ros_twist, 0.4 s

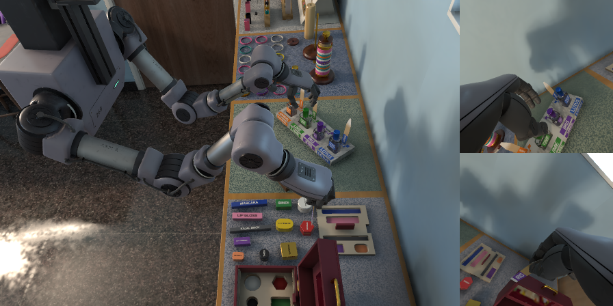R 701 -251 376, 10 0 -100, 99 9 10, 0, tips 15 42 124, 21 53 125, 5 53 125, -12 43 56, -28 41 51. L 641 228 208, 13 0 -99, -96 -26 -13, 38, tips 15 -20 125, 23 -73 125, 5 -73 125, -13 -73 122, -33 -72 110. Base. Camera 690 -709 1083, -22 60 -77, 97 22 -11

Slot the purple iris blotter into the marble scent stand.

right_twist: {linear: {x: 0.156, y: -0.007, z: -0.144}, angular: {x: 0.01, y: 0.01, z: -0.02}}
right_gripper: {position: 0.000}
right_thumb: {thumb_x: 0.000, thumb_y: 0.000, thumb_z: 0.000}
right_index: {index_x: 0.000, index_y: 0.000, index_z: 0.000}
right_middle: {middle_x: 0.000, middle_y: 0.000, middle_z: 0.000}
right_ring: {ring_x: 0.000, ring_y: 0.000, ring_z: 0.000}
right_little: {little_x: 0.000, little_y: 0.000, little_z: 0.000}
left_twist: {linear: {x: -0.130, y: -0.047, z: 0.038}, angular: {x: 0.06, y: -0.03, z: -1.12}}
left_gripper: {position: 0.038}
left_thumb: {thumb_x: 0.000, thumb_y: 0.000, thumb_z: 0.000}
left_index: {index_x: 0.000, index_y: 0.000, index_z: 0.000}
left_middle: {middle_x: 0.000, middle_y: 0.000, middle_z: 0.000}
left_ring: {ring_x: 0.000, ring_y: 0.000, ring_z: 0.000}
left_little: {little_x: 0.000, little_y: 0.000, little_z: 0.000}
cmd_vel: {linear: {x: 0.000, y: 0.000}, angular: {z: 0.000}}
